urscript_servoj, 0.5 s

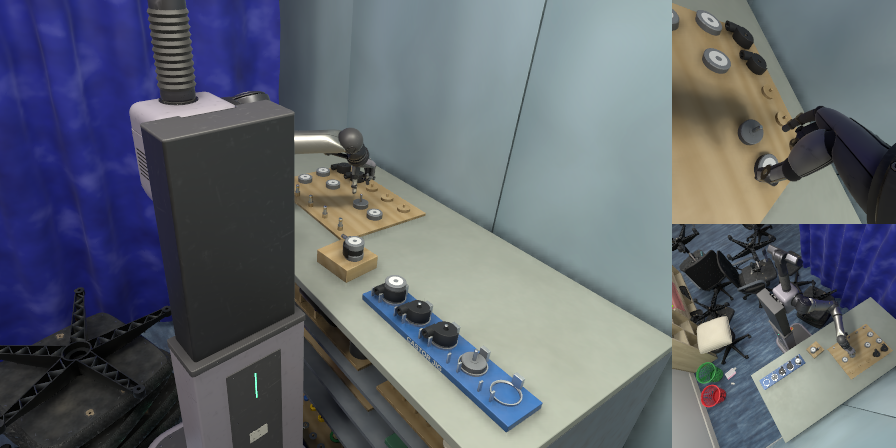R joints 59 15 -74 109 -29 71 124, 169 -596 105, 1 0 -100, 25 -97 0, 42, tips 12 2 105, 12 76 105, 5 36 62, -8 34 55. Torso joints 810. Base. Camera -799 359 763, 64 -57 -51, -65 -76 4
servoj([1.0257, 0.2617, -1.2845, 1.9051, -0.5078, 1.2450, 2.1643])
rq_move(122)
set_thumb([0.012, 0.002, 0.105])
set_index([0.012, 0.076, 0.105])
set_middle([0.005, 0.036, 0.062])
set_ring([-0.008, 0.034, 0.055])
set_torso([0.810])
set_base([0.000, 0.000, 0.0000])

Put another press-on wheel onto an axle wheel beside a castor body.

servoj([1.1085, 0.2657, -1.4349, 1.5114, -0.7067, 1.0245, 2.4131])
set_index([0.013, 0.076, 0.105])
set_middle([0.005, 0.036, 0.061])
set_base([0.000, 0.000, -0.0001])
